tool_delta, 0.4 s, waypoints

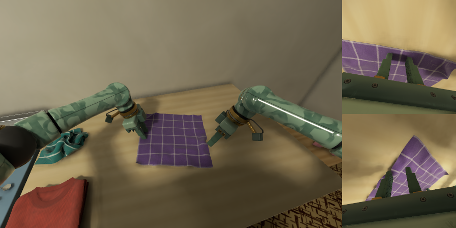R 159 446 346, -43 90 -2, -57 -29 -77, 30. L -115 486 417, 31 95 -1, 3 0 100, 31. Base. Head 0 42. Camera 1281, 0 67 74, 100 0 0

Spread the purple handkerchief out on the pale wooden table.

R478485510504505467500 L502501501500500500500 B500500500
